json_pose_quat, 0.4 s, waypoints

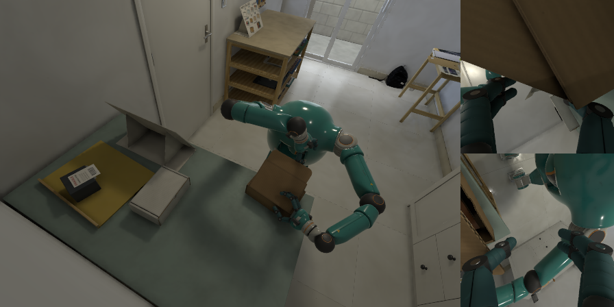R 309 75 1065, -38 38 -84, -86 17 47, 67, tips 0 -43 146, 12 41 147, -12 41 147. L 530 45 944, -46 -87 -19, 53 -10 -84, 66, tips 0 42 145, 12 -41 147, -12 -41 146. Base. Camera 1077 12 1794, -61 -25 -75, -46 88 7
{"right": {"position": [0.309, 0.075, 1.065], "rotation": [0.037, 0.579, -0.765, -0.280], "gripper": 0.067, "thumb": [0.000, -0.043, 0.146], "index": [0.012, 0.041, 0.147], "middle": [-0.012, 0.041, 0.147]}, "left": {"position": [0.530, 0.045, 0.944], "rotation": [0.015, 0.379, 0.672, -0.637], "gripper": 0.066, "thumb": [0.000, 0.042, 0.145], "index": [0.012, -0.041, 0.147], "middle": [-0.012, -0.041, 0.146]}, "base": [0.000, 0.000, 0.000]}

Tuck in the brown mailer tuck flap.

{"right": {"position": [0.310, 0.076, 1.053], "rotation": [0.026, 0.578, -0.770, -0.269], "gripper": 0.068, "thumb": [0.000, -0.045, 0.146], "index": [0.012, 0.040, 0.147]}}
